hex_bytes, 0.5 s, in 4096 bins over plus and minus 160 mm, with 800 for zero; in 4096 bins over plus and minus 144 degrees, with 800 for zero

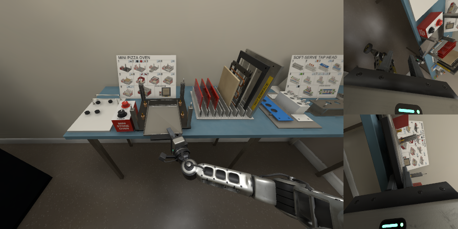R -13 453 374, -39 5 92, 0 -100 6, 12. L -450 210 139, 35 86 36, 65 -50 57, 43. Base. Head -8 42. Camera 1344, 0 67 74, 100 0 0

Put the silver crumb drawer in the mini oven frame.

7D877C87B7E08107F2FFF8008008008008008009CE800800800800800
